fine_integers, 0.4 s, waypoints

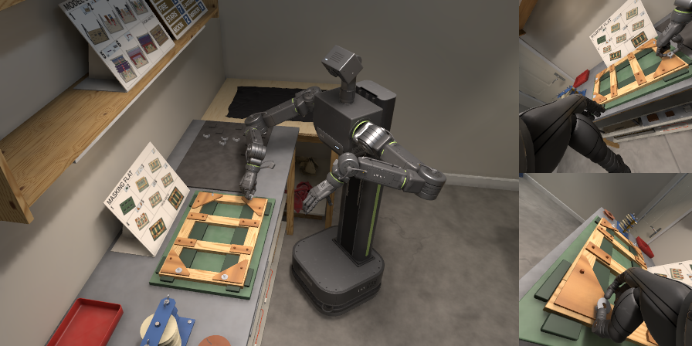R 525 -16 60, 1 0 -100, 82 58 0, 10, tips 15 23 91, 15 53 92, 5 38 54, -8 35 49, -18 34 44. L 421 331 226, 0 0 -100, -96 26 0, 81, tips 13 10 103, 18 -89 104, 3 -90 105, -11 -90 102, -24 -88 86. Base. Camera 1125 1256 1243, -36 -71 -60, -88 48 -3
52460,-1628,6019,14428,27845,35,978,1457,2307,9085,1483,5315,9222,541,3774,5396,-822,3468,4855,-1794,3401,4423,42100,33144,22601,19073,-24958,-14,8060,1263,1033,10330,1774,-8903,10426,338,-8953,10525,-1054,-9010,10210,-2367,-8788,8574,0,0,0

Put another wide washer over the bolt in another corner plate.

52460,-1628,4819,14499,27963,-93,0,1433,2648,8892,1572,4797,8998,542,3781,5397,-832,3435,4904,-1766,3405,4425,42128,33086,22604,19080,-24963,-27,8060,1263,1033,10330,1774,-8903,10426,338,-8953,10525,-1054,-9010,10210,-2367,-8788,8574,-63,-45,-10
